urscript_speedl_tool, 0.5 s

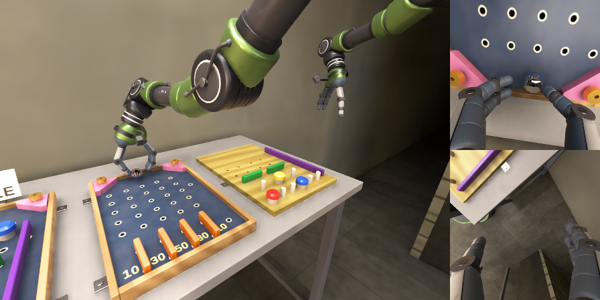R 419 150 837, 0 100 0, -5 0 100, 126, tips 0 -75 146, 12 74 147, -12 74 147. L -277 300 613, 6 100 5, -81 8 -58, 45, tips 0 34 146, 12 -28 146, -12 -28 146. Base. Camera 336, 0 36 93, 100 0 0

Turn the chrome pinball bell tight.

speedl(in_tool([-0.001, 0.002, 0.001, 0.00, 0.00, 0.00]), a=5) # right
rq_move(0) # right
set_thumb([0.000, 0.000, 0.000]) # right
set_index([0.000, 0.000, 0.000]) # right
set_middle([0.000, 0.000, 0.000]) # right
speedl(in_tool([0.052, -0.054, 0.005, 0.00, 0.00, 0.00]), a=5) # left
rq_move(180) # left
set_thumb([0.000, -0.006, 0.000]) # left
set_index([0.000, 0.000, 0.000]) # left
set_middle([0.000, 0.000, 0.000]) # left
set_base([0.000, 0.000, -0.002])
